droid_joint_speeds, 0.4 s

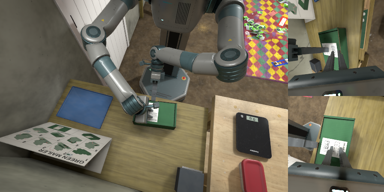R joints 92 10 -108 68 -61 72 -52, 645 27 92, -24 23 -94, 95 23 -19, 26. L joints 98 8 -116 124 -128 90 43, 552 16 110, 61 11 -79, -77 -14 -62, 14. Torso joints 722. Base. Camera 897 99 896, -39 -16 -91, -32 95 -3

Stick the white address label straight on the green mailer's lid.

[0.00, 0.00, 0.00, 0.00, 0.00, 0.00, 0.00, 0.79, 0.07, 0.27, 0.12, 0.14, 0.18, -0.19, -0.15, 0.89, -0.001, 0.000, 0.000, 0.000]
